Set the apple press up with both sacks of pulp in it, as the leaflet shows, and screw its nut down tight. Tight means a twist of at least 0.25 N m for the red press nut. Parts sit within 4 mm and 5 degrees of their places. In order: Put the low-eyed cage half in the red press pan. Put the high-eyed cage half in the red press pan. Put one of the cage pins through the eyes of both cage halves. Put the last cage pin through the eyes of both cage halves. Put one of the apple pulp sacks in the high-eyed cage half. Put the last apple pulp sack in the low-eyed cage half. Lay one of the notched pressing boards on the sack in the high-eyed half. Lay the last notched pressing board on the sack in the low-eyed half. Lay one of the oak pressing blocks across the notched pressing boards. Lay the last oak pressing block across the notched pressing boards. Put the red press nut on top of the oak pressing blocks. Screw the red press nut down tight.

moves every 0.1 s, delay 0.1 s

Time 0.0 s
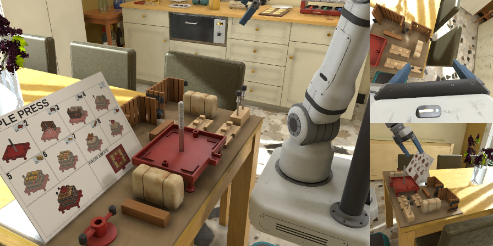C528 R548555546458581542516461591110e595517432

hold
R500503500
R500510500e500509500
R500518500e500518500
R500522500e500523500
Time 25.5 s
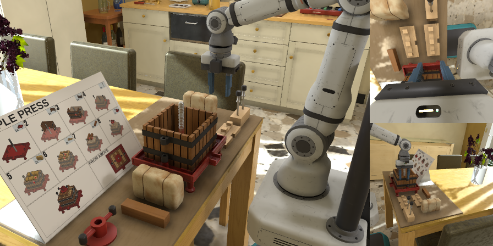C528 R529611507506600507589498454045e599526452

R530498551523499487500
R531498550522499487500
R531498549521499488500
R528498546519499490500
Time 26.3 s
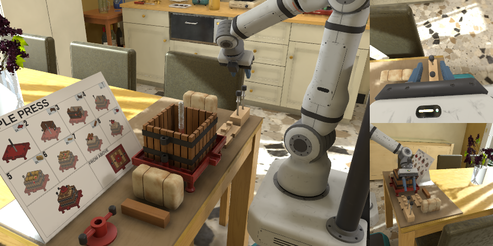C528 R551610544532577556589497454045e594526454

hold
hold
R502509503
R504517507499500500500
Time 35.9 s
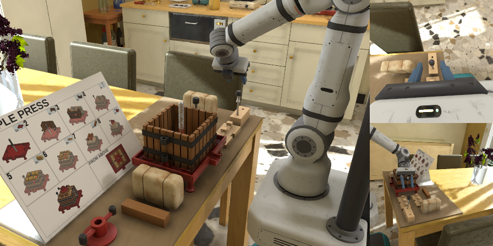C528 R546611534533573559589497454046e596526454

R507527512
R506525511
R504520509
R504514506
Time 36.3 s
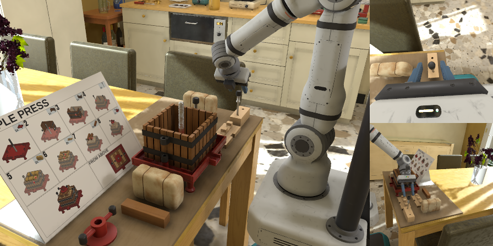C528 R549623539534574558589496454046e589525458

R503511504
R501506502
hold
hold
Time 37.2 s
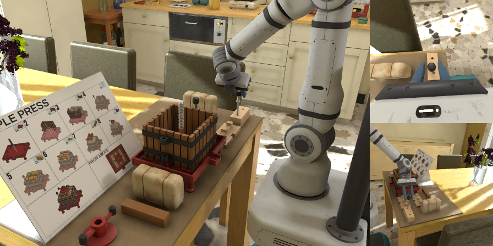C528 R550627541533574559589496454029e586525461

hold
hold
hold
R500498500
R500490500
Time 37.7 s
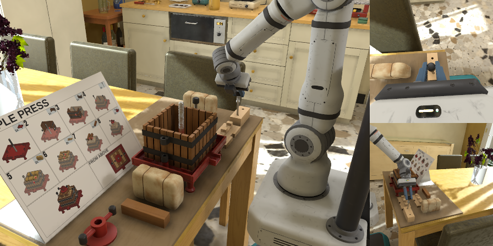C528 R550627541533574559589496454020e586525461

R500480500
R499467500500497500500
R495457498500494500500
R487453490501490500500
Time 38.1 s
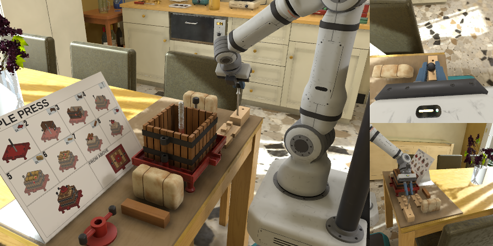C528 R549617541532574559590496457020e591526457

R478455483501487500500
R470464476501484500500
R463473472500482500500
R457480469500481500500
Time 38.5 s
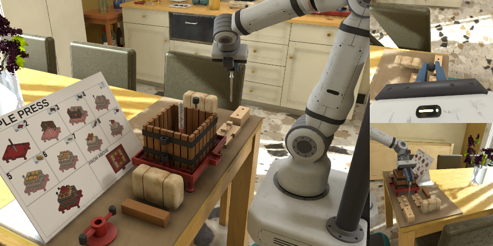C528 R539599532519573566597497476020e603527450

R455484468500481501500
R455486468500480501500
R455486467500479501500
R455486465500478501500
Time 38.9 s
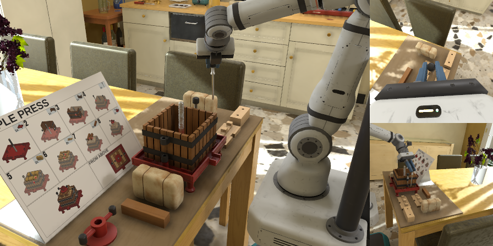C528 R520592519499573568600497505020e607528453

R457486462500477501500
R460485460500476501500
R462485458500475501500
R466485455500475501500
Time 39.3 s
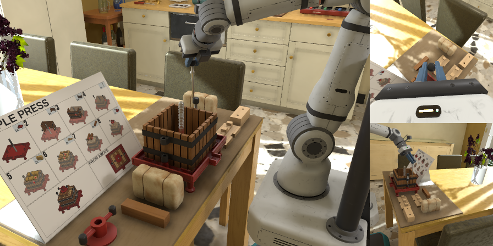C528 R503585503476573564593498538020e608528457

R470485452499476502500
R475484449499476502500
R480484447499478501500
R484485447500485501500
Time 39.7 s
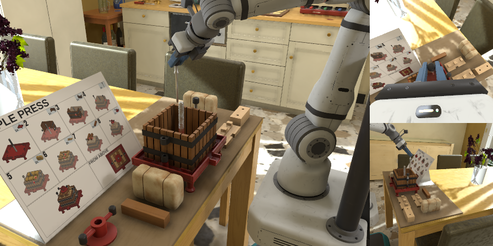C528 R492580485456572554577499564020e610528461

R488488447500493500500
R490496449
R492505453
R493518463
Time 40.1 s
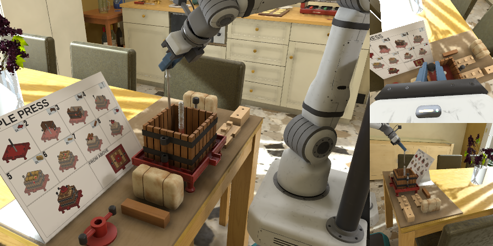C528 R486575460449572547567499574020e604527465

R494529474
R496531486499500500500
R498525493
R500514498
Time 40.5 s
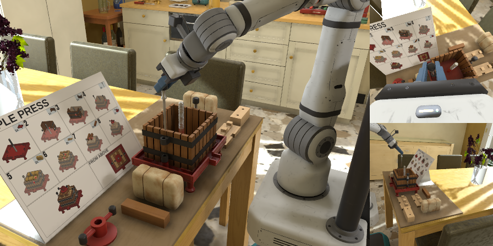C528 R484586451449572547567500574020e596526464

hold
hold
hold
R498503502500500501500
R497506503
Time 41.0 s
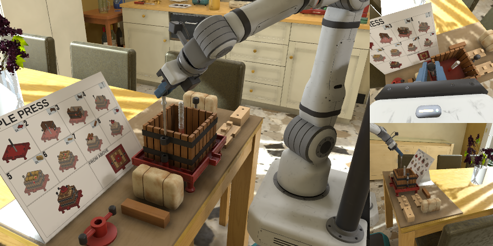C528 R484588450449572547567500574020e596526463

R498508502500500501500
R499509501
R500513500
R500518500
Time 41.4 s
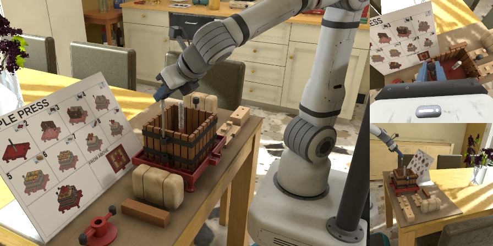C528 R483591451448571547567501574020e595526463

R500520500
R500520500
R501522500
R500522500
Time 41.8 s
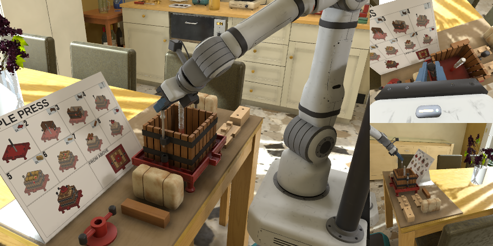C528 R483600451448571547567501574020e593526462

R500521500
R500521500
R500519500
R500517499
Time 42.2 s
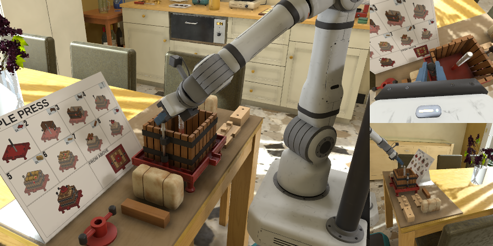C528 R483609451448571547567501574020e589525460

R501510500
R501505500
R500502500
hold
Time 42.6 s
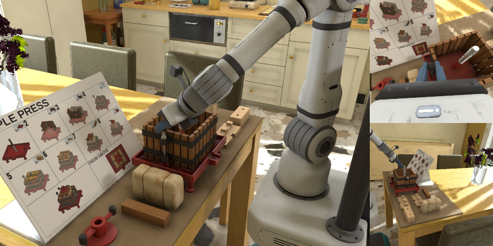C528 R484614451448571547567501574020e587525459

hold
R500500500
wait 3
R500500500500500500515
R500500500500500500509
hold
